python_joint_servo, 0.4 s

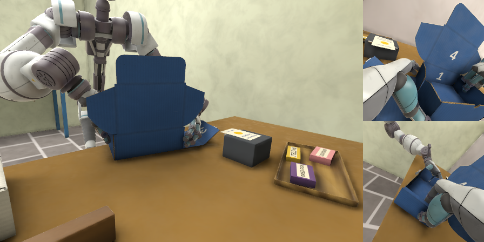R joints 69 35 -44 85 88 -76 -58, 736 -123 57, 0 9 -100, 2 100 9, 0, tips 23 43 153, 26 67 152, 9 57 77. L joints 40 33 -24 97 72 -38 29, 736 99 34, 2 -85 -53, -100 0 -3, 119, tips 19 31 142, 30 -150 140, 7 -146 144. Torso joints 466. Base. Camera 1387 -275 276, -82 52 -24, 53 85 4
right.servo_j([1.196, 0.609, -0.763, 1.486, 1.531, -1.334, -1.017])
right.gripper.move(0.000)
right.move_thumb(0.023, 0.043, 0.153)
right.move_index(0.026, 0.067, 0.152)
right.move_middle(0.009, 0.057, 0.077)
left.servo_j([0.700, 0.578, -0.427, 1.693, 1.254, -0.671, 0.508])
left.gripper.move(0.119)
left.move_thumb(0.019, 0.031, 0.142)
left.move_index(0.030, -0.150, 0.140)
left.move_middle(0.007, -0.146, 0.144)
torso.move(0.466)
base.move(0.000, 0.000, 0.000)

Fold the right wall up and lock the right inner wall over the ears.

right.servo_j([1.191, 0.597, -0.774, 1.462, 1.514, -1.327, -1.033])
right.move_thumb(0.025, 0.068, 0.143)
right.move_index(0.028, 0.053, 0.146)
right.move_middle(0.009, 0.056, 0.078)
left.servo_j([0.703, 0.576, -0.429, 1.686, 1.256, -0.671, 0.504])
left.move_thumb(0.019, 0.031, 0.141)
left.move_index(0.030, -0.149, 0.140)
base.move(0.000, 0.000, -0.001)
